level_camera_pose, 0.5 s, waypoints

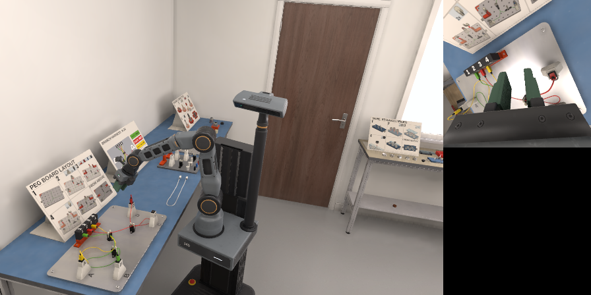R -441 790 1223, -49 87 2, 49 25 84, 24. Base. Camera 987, 3 41 91, 100 -7 0
R390698556451587502549525584024 B500500500

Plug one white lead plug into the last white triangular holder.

R415697599460589524579520558024
